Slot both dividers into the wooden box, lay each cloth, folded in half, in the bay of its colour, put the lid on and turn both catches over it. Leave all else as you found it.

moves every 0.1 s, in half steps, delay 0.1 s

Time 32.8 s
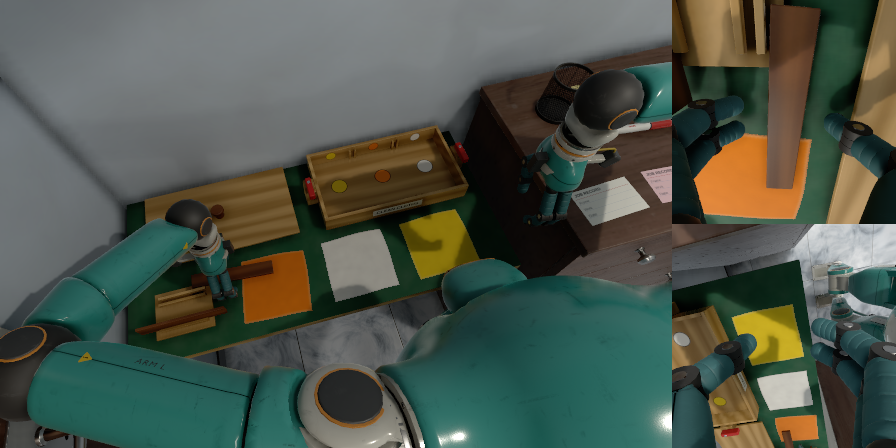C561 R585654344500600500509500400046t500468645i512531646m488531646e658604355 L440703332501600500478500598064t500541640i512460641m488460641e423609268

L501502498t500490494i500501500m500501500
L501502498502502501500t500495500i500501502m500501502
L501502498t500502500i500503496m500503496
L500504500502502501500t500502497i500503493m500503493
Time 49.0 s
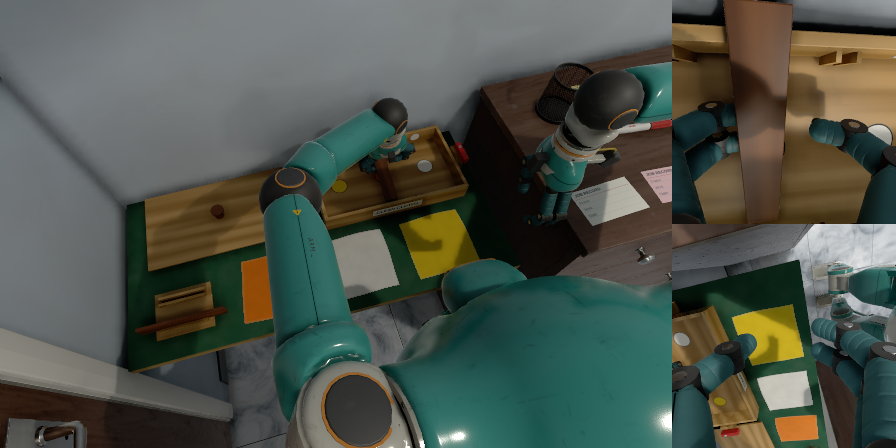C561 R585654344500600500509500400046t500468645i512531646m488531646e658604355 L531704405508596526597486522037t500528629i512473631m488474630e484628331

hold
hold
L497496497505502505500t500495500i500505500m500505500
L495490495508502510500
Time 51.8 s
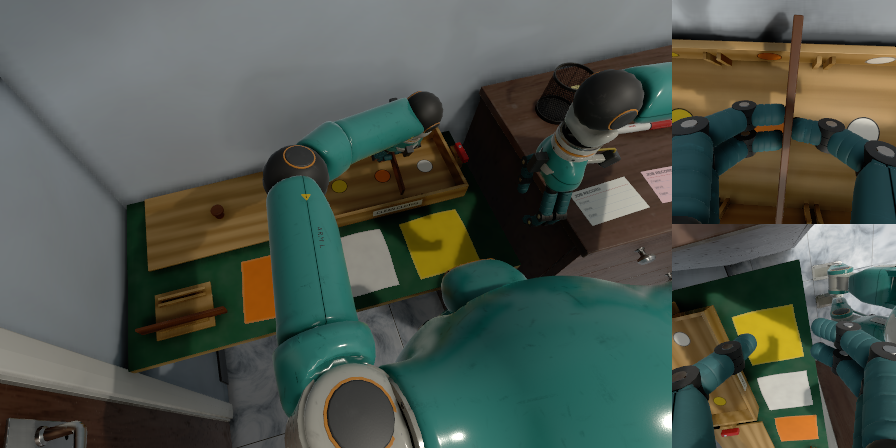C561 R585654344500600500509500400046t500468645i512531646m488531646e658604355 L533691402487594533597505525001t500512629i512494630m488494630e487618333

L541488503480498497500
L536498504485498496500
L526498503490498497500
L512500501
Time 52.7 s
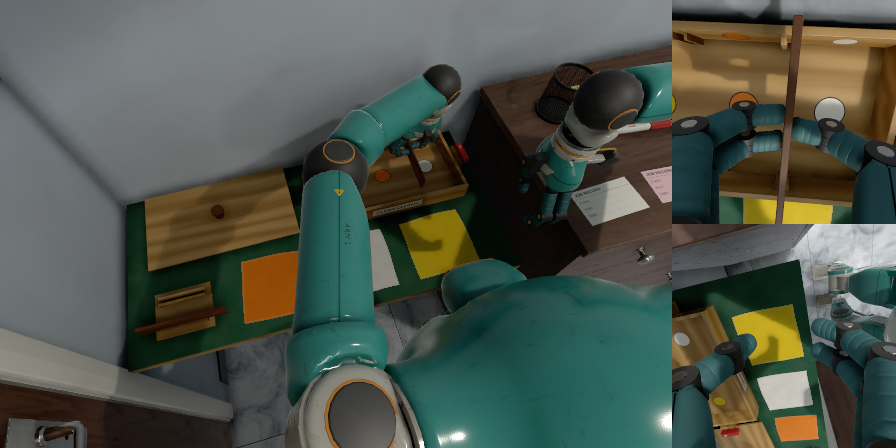C561 R585654344500600500509500400046t500468645i512531646m488531646e658604355 L542688402490598518597505525001t500512629i512494630m488494630e501618335

R466500487 L496512499
R451500482 L496516499500496500500
R445500481 L496516499
R453500483 L498514499501498498500
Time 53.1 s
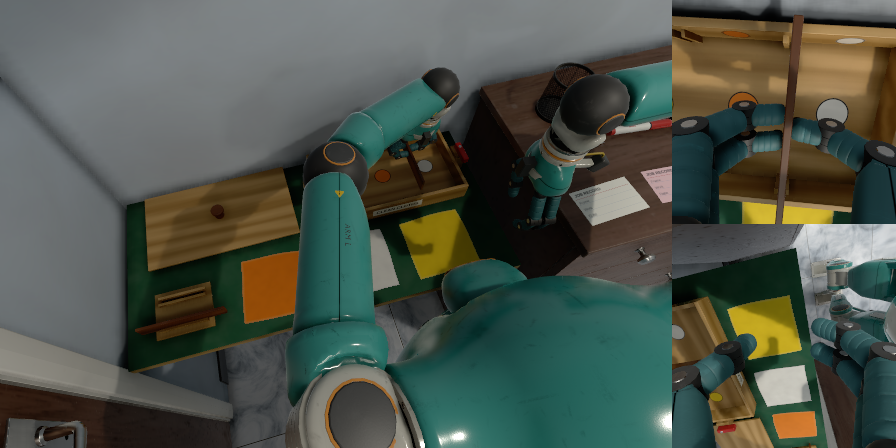C561 R577654341500600500509500400046t500468645i512531646m488531646e647605361 L542691402489598518596505528001t500512629i512494630m488494630e501619335

R466500489 L498510499501498498500
R483500493
R494500498
hold
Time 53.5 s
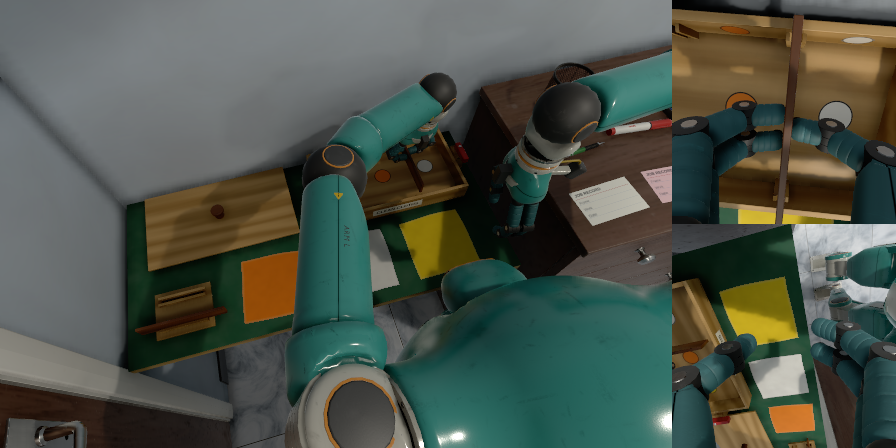C561 R571654339500600500509500400046t500468645i512531646m488531646e641605363 L541692402490598518596505528001t500512629i512494630m488494630e500620335

R500500500
hold
L498508499
L499516498
L501524498
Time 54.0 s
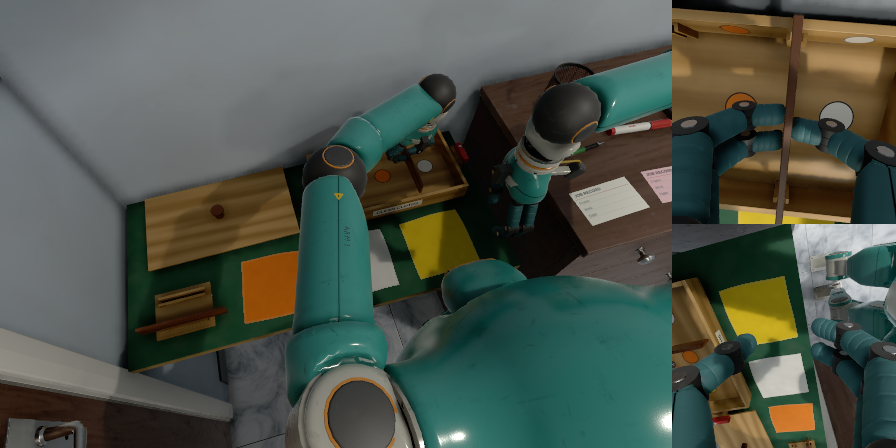C561 R571654339500600500509500400046t500468645i512531646m488531646e641605363 L541694402490598518596505529001t500512629i512494630m488494630e500621335

L502526501
L502528501
L501528498
L500528500
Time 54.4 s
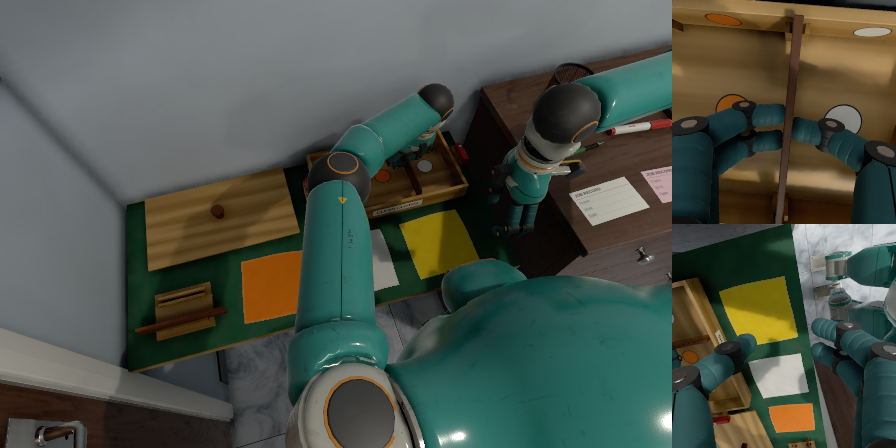C561 R571654339500600500509500400046t500468645i512531646m488531646e641605363 L541699402490598518596505529001t500512629i512494630m488494630e502623334

L500524500
L500516500
hold
hold
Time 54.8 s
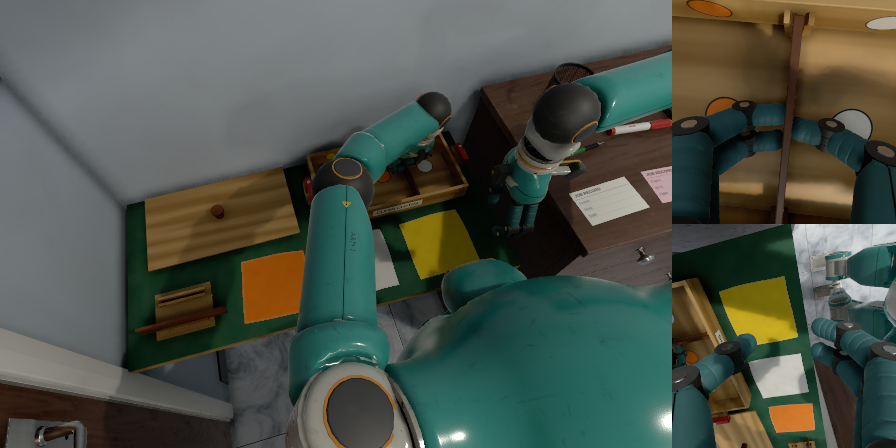C561 R571654339500600500509500400046t500468645i512531646m488531646e641605363 L541703402490598518596505529001t500512629i512494630m488494630e503626334

hold
Lt500495497i500503498m500503498
Lt500501500i500501500m500501500
Lt500502500i500499500m500499500
Lt500503500i500497500m500497500
Lt500503500i500496500m500496500
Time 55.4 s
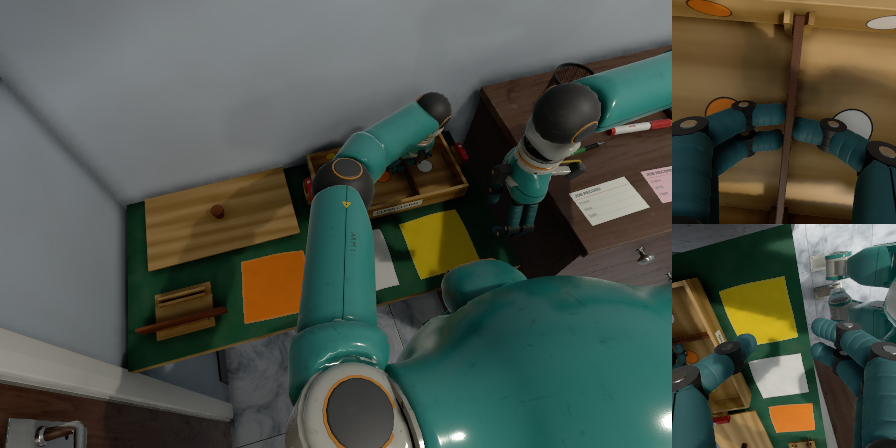C561 R571654339500600500509500400046t500468645i512531646m488531646e641605363 L541703401490598518596505529004t500514630i512493631m488493630e503626334

Lt500506500i500490500m500491500
Lt500504500
Lt500501500
hold
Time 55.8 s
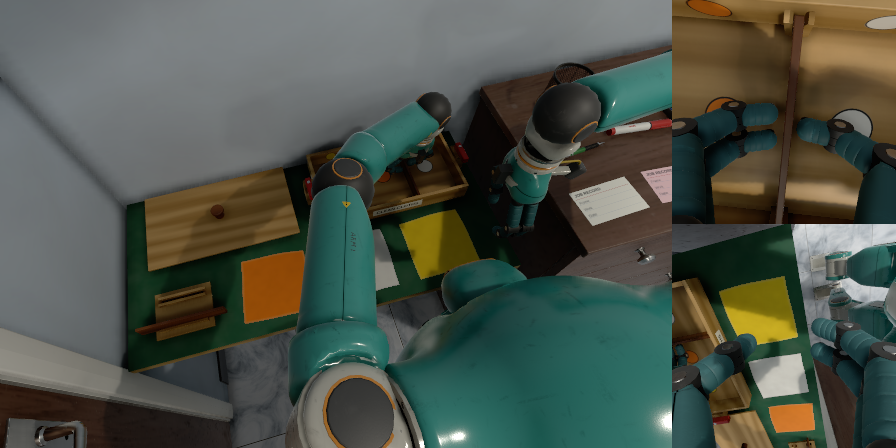C561 R571654339500600500509500400046t500468645i512531646m488531646e641605363 L541703402490598518596505529017t500519630i512485631m488485630e503626334

hold
hold
hold
L500484500
L500464500
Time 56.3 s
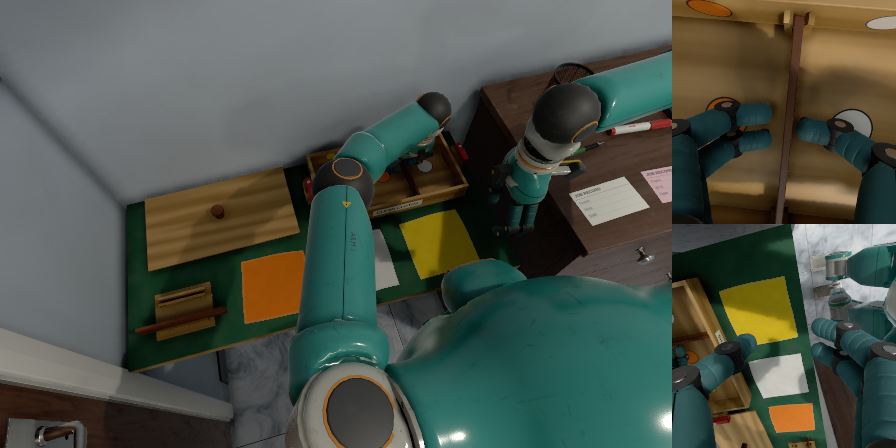C561 R571654339500600500509500400046t500468645i512531646m488531646e641605363 L541702401490598518596505529018t500518630i512483631m488483630e503626334

L500448500
L500442500
L500438500
L500438500
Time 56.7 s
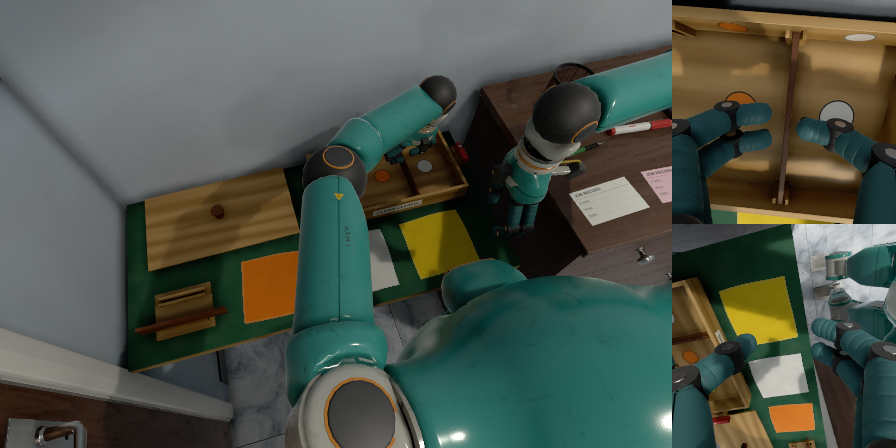C561 R571654339500600500509500400046t500468645i512531646m488531646e641605363 L541692402490598518596505528018t500518630i512483631m488483630e500620335

L500450500
L500466500
L500484500
hold
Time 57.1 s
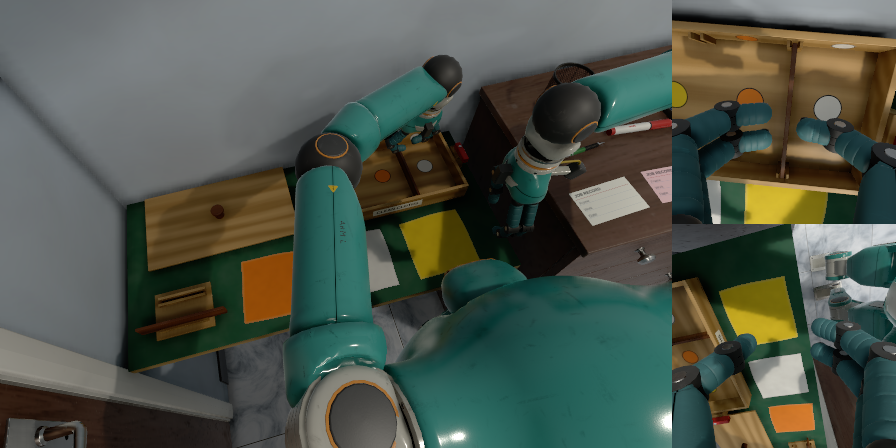C561 R571654339500600500509500400046t500468645i512531646m488531646e641605363 L541682402490598518596505528018t500518630i512483631m488483630e498614335

L500500500
hold
Lm500499501
Lt500506506i500493506m500493506
Lt500522516i500476516m500476516
Lt500539517i500456517m500456517
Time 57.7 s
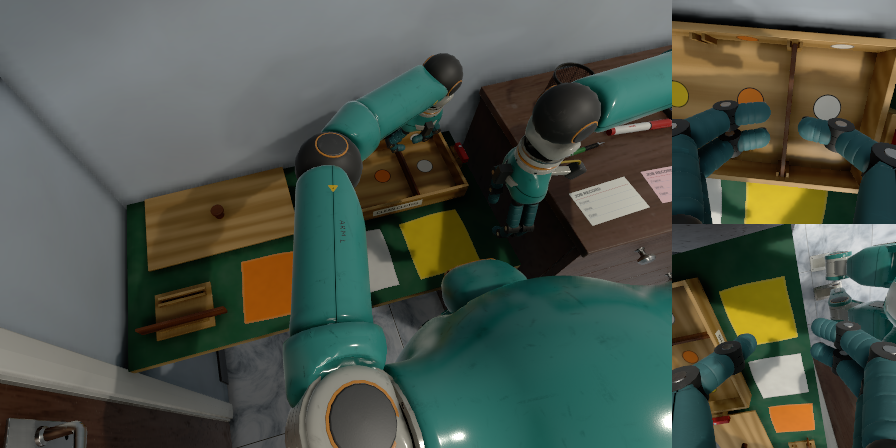C561 R571654339500600500509500400046t500468645i512531646m488531646e641605363 L541682402490598518596505528033t500525637i512475638m488475638e498614335

Lt500547509i500452509m500452509
Lt500535501
Lt500520497i500483497m500483497
Lt500508498
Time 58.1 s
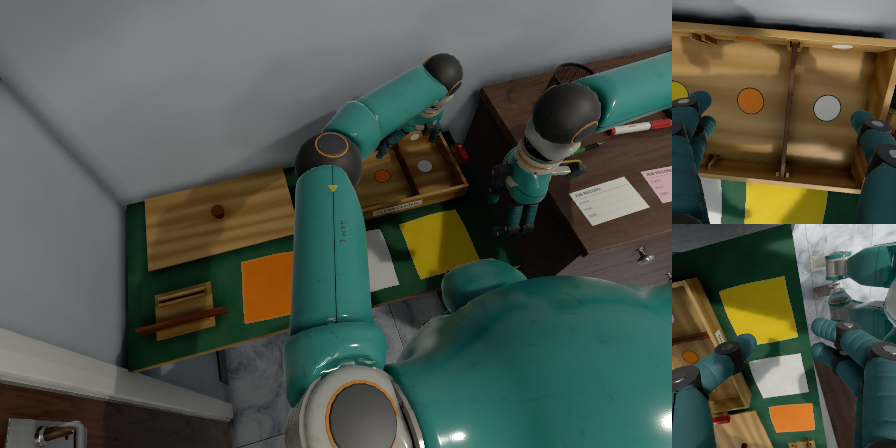C561 R571654339500600500509500400046t500468645i512531646m488531646e641605363 L541682402490598518596505528123t500570647i512430648m488430648e498614335

hold
L497500497500498500500t500496500i500504500m500504500
L483500485500494500500t500487500i500512500m500512500
L464500474500488500500i500512500m500512500
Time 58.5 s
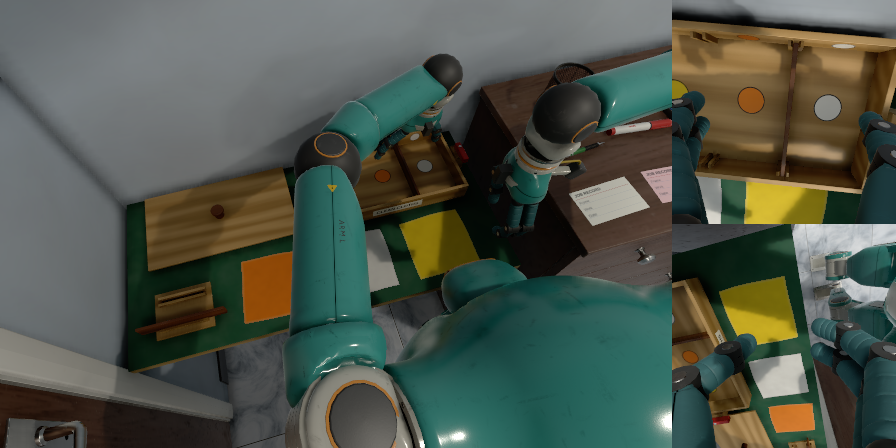C561 R571654339500600500509500400046t500468645i512531646m488531646e641605363 L540682400489598518595505530120t500569646i512432647m488432647e496614335

L443500458500480500500t500490499i500511499m500511499
L428500445500474500500t500493500i500511500m500511500
L419500439500472500500t500495500i500511500m500512500
L416500436498470499500t500495500i500512500m500512500
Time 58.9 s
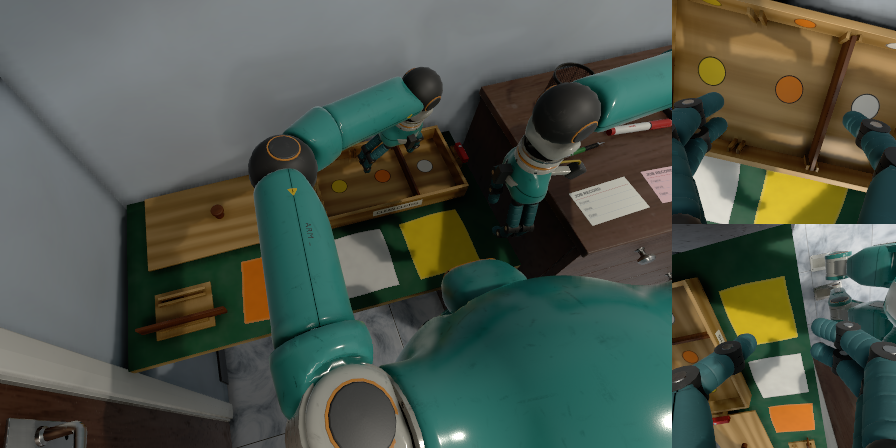C561 R571654339500600500509500400046t500468645i512531646m488531646e641605363 L528682391487598517590505544097t500559646i512445647m488445647e483612333

L415502433498470499500t500494500i500511500m500512500
L415500433498470499500t500493500i500512500m500512500
L413500433498470499500t500492500i500512500m500512500
L414500435500470500500t500491500i500512500m500512500
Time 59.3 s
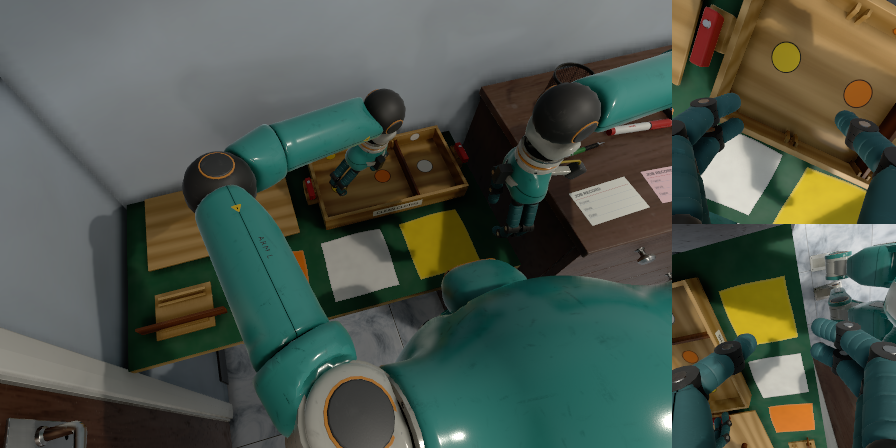C561 R571654339500600500509500400046t500468645i512531646m488531646e641605363 L507682375483598513576504565073t500550646i512460647m488461647e459610322

L414500435500470500500t500491500i500512500m500512500
L414500435498470499500t500491500i500512500m500512500
L414500435498470499500t500490500i500511500m500511500
L414500435498470499500t500488500i500505500m500505500
